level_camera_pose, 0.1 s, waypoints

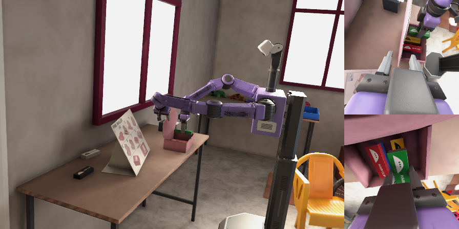R 138 625 2134, 0 100 0, 29 0 96, 40. L -4 503 1976, 21 69 69, 96 -1 -28, 48. Base. Camera 731, 2 23 97, 100 -9 0
R534656783500600500529500596040 L499626744521569569596499472048 B500500500

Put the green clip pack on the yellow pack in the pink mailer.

R530664785500600500528500596038 L499625744521569569596499472048
